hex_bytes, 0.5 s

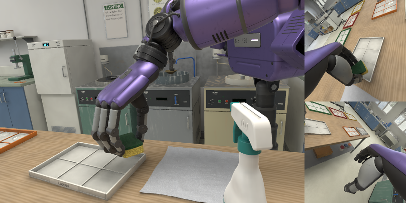R 16 129 1154, 0 100 0, -99 0 -12, 136, tips 26 3 219, 37 165 220, 7 167 219, -22 165 213, -49 167 187. L -99 281 605, 4 100 1, 91 -4 42, 53, tips 27 -42 218, 37 -121 220, 7 -122 219, -22 -116 213, -48 -119 191. Camera 373, -2 26 97, 100 7 0

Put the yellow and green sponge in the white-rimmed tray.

8008038008008008003278007587E980082D7E58017F47FF8008008008008008008F54179BF800800800C63800800800800800800800800800800800800800800800
